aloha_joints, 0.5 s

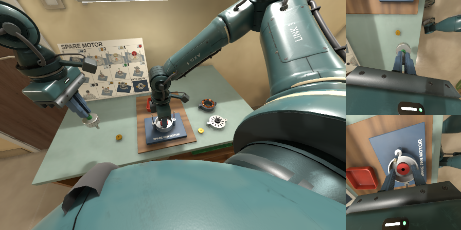R joints -61 147 46 119 -80 56 0, 386 -155 74, 1 -1 -100, -96 29 -1, 42. L joints 121 26 -109 102 -64 80 129, 425 79 223, 0 0 -100, -87 49 0, 7. Torso joints 376. Base. Head -29 50. Camera 97 -38 480, 56 -32 -76, -49 -87 0
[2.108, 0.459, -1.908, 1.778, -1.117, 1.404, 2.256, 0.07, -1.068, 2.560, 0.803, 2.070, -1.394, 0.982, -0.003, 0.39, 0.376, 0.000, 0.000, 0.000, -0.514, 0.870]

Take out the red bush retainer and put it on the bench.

[2.108, 0.459, -1.908, 1.778, -1.117, 1.404, 2.256, 0.00, -1.107, 2.559, 0.808, 2.062, -1.432, 0.975, 0.013, 0.02, 0.377, 0.000, 0.000, 0.000, -0.513, 0.869]
